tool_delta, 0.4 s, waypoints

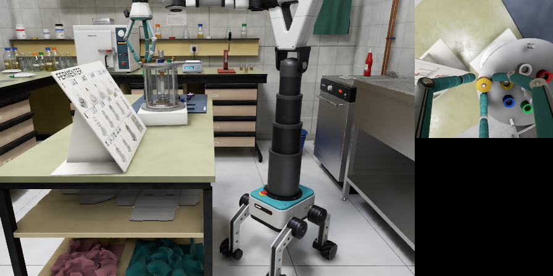R -248 73 1252, 0 100 0, 91 0 41, 36, tips 0 -24 200, 21 12 200, -21 12 199. Base. Camera 1157, 0 30 95, 100 0 0

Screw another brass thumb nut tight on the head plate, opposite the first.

R499500500500500379499t500500500i500500500m500500500
